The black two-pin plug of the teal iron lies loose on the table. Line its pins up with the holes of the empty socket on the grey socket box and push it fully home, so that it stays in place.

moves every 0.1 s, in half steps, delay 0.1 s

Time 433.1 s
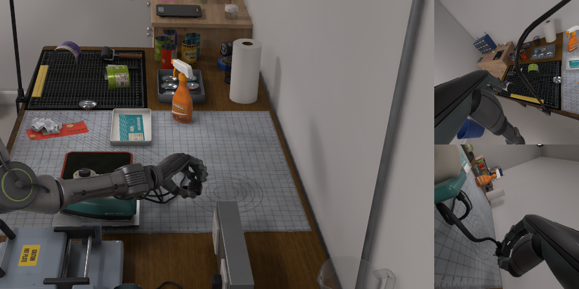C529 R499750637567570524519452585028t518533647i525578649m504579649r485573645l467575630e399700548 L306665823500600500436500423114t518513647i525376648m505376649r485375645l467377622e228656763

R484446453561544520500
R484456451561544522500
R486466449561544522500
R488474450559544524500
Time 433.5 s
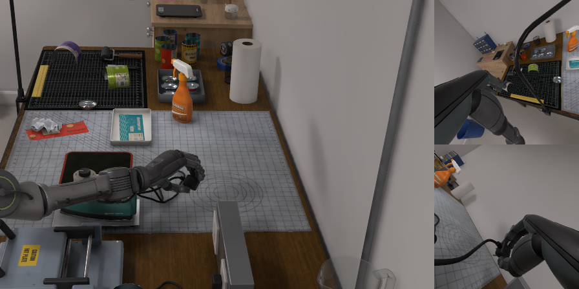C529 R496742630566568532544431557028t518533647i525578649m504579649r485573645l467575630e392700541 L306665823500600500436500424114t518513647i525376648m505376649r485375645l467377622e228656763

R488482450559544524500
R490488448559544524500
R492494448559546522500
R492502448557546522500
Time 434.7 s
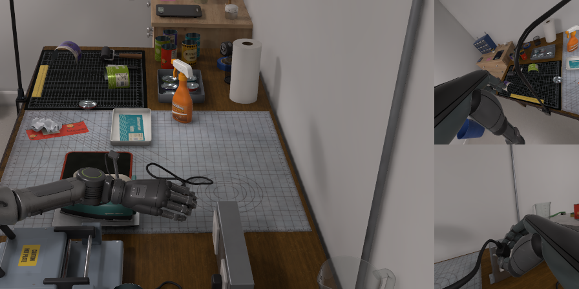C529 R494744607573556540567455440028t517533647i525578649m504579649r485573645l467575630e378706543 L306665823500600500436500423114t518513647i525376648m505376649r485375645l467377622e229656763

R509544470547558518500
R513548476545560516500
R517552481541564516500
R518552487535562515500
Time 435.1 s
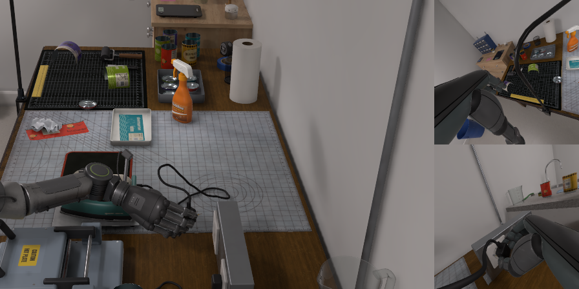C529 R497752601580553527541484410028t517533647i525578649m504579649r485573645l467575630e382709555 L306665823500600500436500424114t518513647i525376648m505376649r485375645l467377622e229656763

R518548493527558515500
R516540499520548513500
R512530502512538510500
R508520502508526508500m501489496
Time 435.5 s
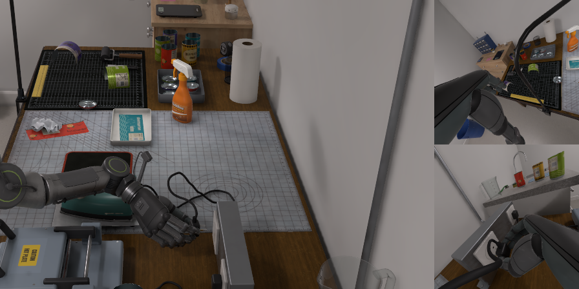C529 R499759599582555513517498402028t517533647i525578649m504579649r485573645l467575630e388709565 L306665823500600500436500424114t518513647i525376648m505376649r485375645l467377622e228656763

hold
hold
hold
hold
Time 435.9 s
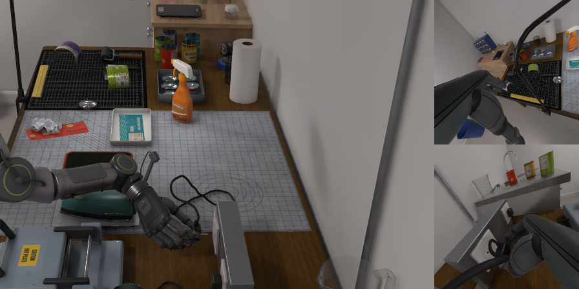C529 R500761600581558507509500400028t517533647i525578649m505579649r485573645l467575630e392708570 L306665823500600500436500424114t518513647i525376648m505376649r485375645l467377622e228656763

R504498498500502496500
R510498496500502492500
R514500497502504490500
R516500497502504488500
R514498497
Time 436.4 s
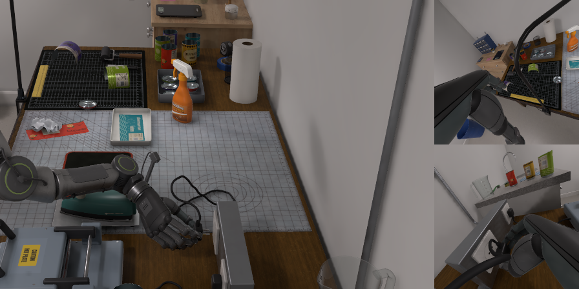C529 R502761599584554506507500400028t517533647i525578649m505579649r485573645l467575630e394708572 L306665823500600500436500423114t518513647i525376648m505376649r485375645l467377622e228656763

R512498496
R510498498
R510498498
R512498500
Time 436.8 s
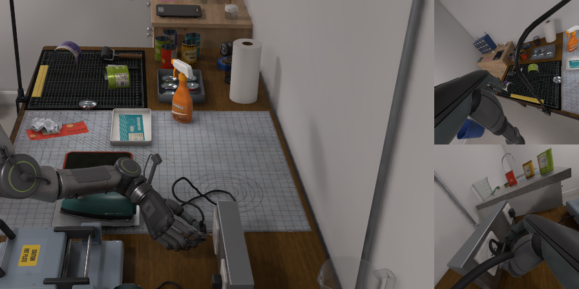C529 R504761599585552506506500400028t517533647i525578649m505579649r485573645l467575630e395708573 L306665823500600500436500424114t518513647i525376648m505376649r485375645l467377622e228656763

R514498501
hold
R506498498
Rt505529491i499481494
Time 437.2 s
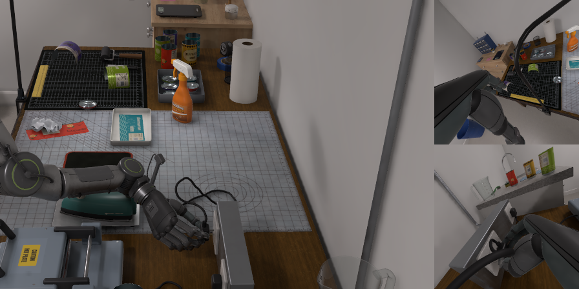C529 R506761599585552506506500400028t517533647i525578649m505579649r485573645l467575630e397707574 L306665823500600500436500424114t518513647i525376648m505376649r485375645l467377622e228656763

hold
hold
R512498498
R518498501
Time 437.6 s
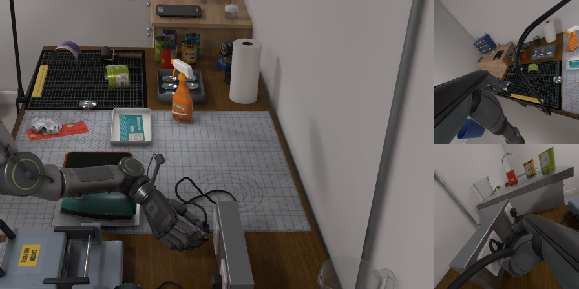C529 R506761599585552506506501400028t517533648i524578649m505579649r485573645l467575630e397707574 L305665823500600500436500423114t518513647i525376648m505376649r485375645l467377622e228656763

R526498501
R530498501
R530498501
R530496501
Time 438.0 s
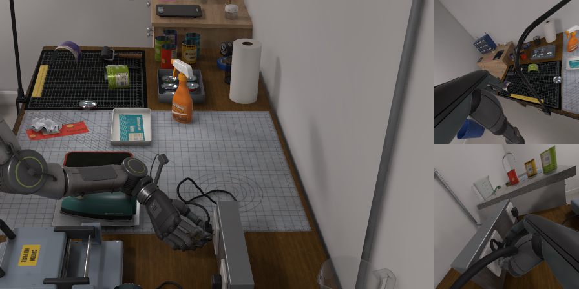C529 R508761599585552505506500400028t517533648i524578649m505579649r485573645l467575630e399706576 L305665823500600500436500424114t518513647i525376648m505376649r485375645l467377622e229656763

R532496501t505532489r500498500l500498500
R532498501
hold
R524498501500500498500
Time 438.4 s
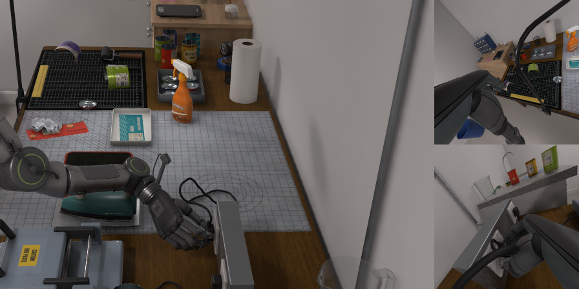C529 R509761599585552505506501400028t516533647i524578649m505579649r485571645l467574630e400705577 L305665823500600500436500424114t518513647i525376648m505376649r485375645l467377622e229656763

R516498499
R506498498
R500498498
R494498498
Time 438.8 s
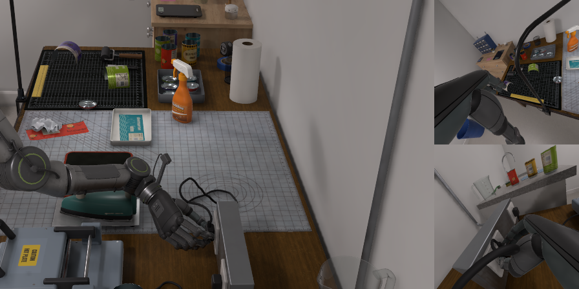C529 R509761600585552505506501400028t516533647i524578649m505579649r485571645l467573630e400706576 L305665823500600500436500423114t518513647i525376648m505376649r485375645l467377622e229656763

hold
hold
hold
hold
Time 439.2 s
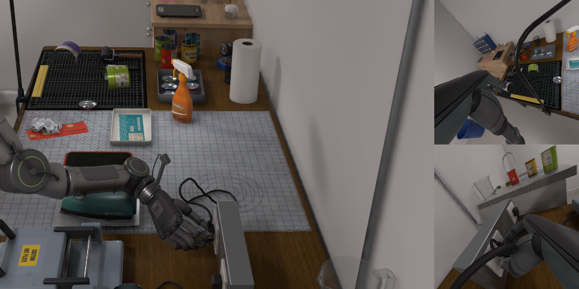C529 R509761600586552505506501400028t517533647i524578649m505579649r485571645l467573630e399706576 L306665823500600500436500423114t518513647i525376648m505376649r485375645l467377622e229656763

hold
hold
R498498498t502516496i500490498m500494499
R500498500t499500500i500499500m500499500
Rt500499500i500501500m500501500r500501500l500501500
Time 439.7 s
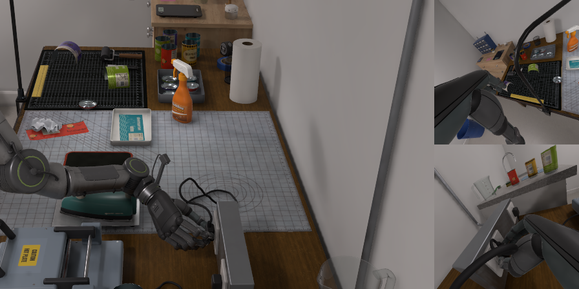C529 R509761600586551505506501400029t517533648i524579650m505580650r485571645l467573630e399706576 L306665823500600500436500423114t518513647i525376648m505376649r485375645l467377622e228656763

R498498500
R486496497t500500499i500501499m500501499r500502500l500502500
R468492497t500499500r500502500l500502500
R444484494t500495500i500504500m500504500r500506500l500505500
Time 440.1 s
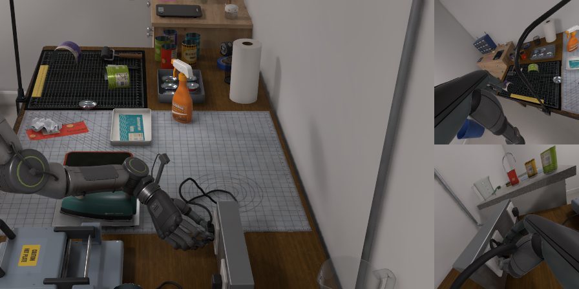C529 R508761600586551505506501400033t516531647i524581649m505582650r485573645l467575630e399706576 L306665823500600500436500424114t518513647i525376648m505376649r485375645l467377622e228656763

R428474491t501492500i500508500m500507500r500512500l500512500
R416462491t501491500i500510500m500509500r500512500l500515500
R414450491t501491501i500510500m500510500r500513500l501515500
R422442491t501493501r500512500l501510500
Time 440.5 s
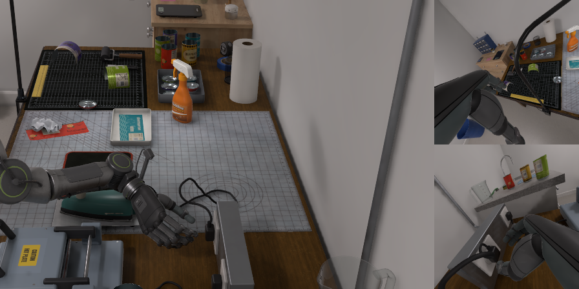C529 R497756599585552505506501400050t517522648i525590649m505590649r485585645l467589630e390709570 L305665823500600500436500423114t518513647i525376648m505376649r485375645l467377622e228656763

R432440492m500503500l500506500
R450446494
R464456495
R478470495
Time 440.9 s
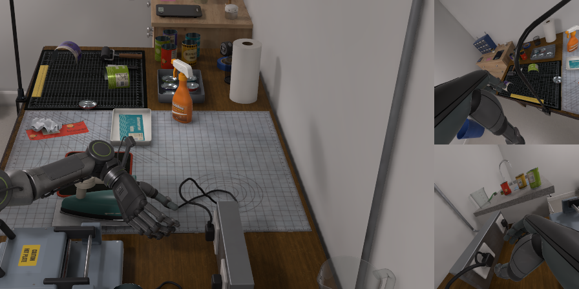C529 R485747598585552505506501400060t518517649i525595649m505595650r485595645l467597630e380711563 L306665823500600500436500424114t518513647i525376648m505376649r485375645l467377622e229656763

hold
hold
hold
hold
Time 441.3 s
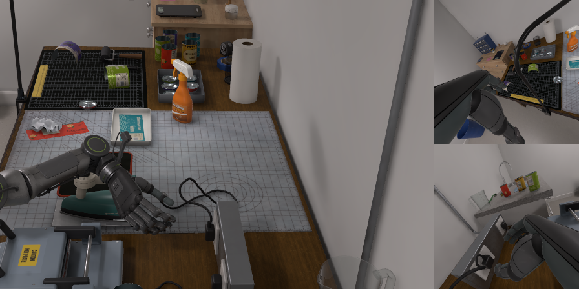C529 R484745598585552505506501400060t518517649i525595649m505595650r485595645l467597630e379712562 L306665823500600500436500424114t518513647i525376648m505376649r485375645l467377622e229656763

hold
hold
R500500498
hold
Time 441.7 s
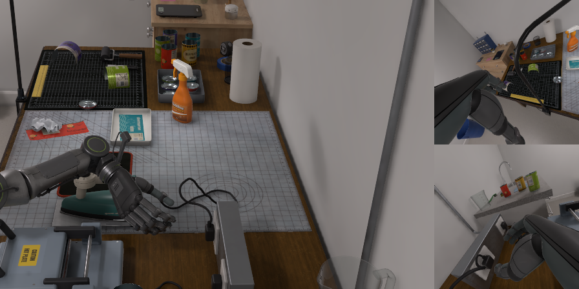C529 R484745598586551505506501400060t518517649i525595649m505595650r485595645l467597630e379712562 L306665823500600500436500424114t518513647i525376648m505376649r485375645l467377622e228656763

hold
R500500498
